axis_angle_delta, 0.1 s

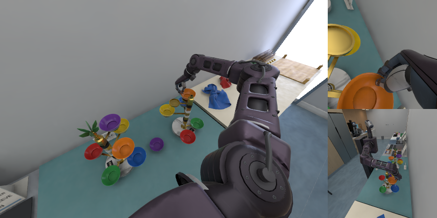R 473 -439 263, -24 -8 -97, 83 50 -25, 0, tips 12 36 104, 19 46 105, 5 44 105, -9 36 47, -18 35 43. Base. Head -36 49. Camera 114 -49 709, 53 -38 -76, -58 -81 0

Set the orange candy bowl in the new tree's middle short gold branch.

position: 0.0 0.0 -0.2; rotation: -0.74 0.68 0.00 0.5; thumb: 0.3 3.0 -1.8; index: -0.3 -1.8 -0.9; middle: -0.1 -1.6 -0.9; ring: 0.0 0.0 0.0; little: 0.0 0.0 0.0
base: 0.0 0.0 0.0
head: 0.1 0.0
